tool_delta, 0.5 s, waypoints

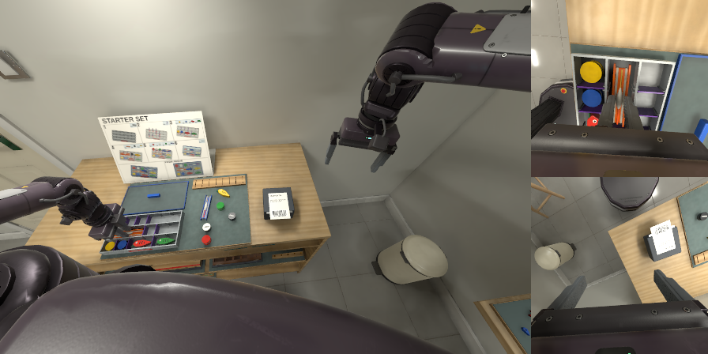R 229 366 324, 0 100 0, -97 0 23, 110. L -525 669 248, 0 100 0, -10 0 99, 15. Base. Camera 1553, 0 80 60, 100 0 0

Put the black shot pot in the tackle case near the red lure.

R500500500 L478502466500500503500 B500500500
